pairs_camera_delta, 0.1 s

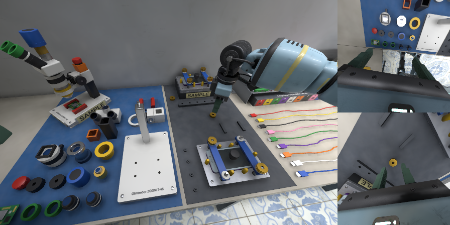R 198 -26 526, -1 71 71, -40 64 -65, 40. L -305 32 178, -1 70 71, 100 -2 3, 110. Base. Camera 413, 0 -71 -71

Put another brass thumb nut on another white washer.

R: position x=+0 y=+7 z=+11 rotation rx=+0.4 ry=-0.7 rz=-0.8 | L: position x=+0 y=+0 z=+0 | base forward=+0 left=+0 turn_left=+0.0
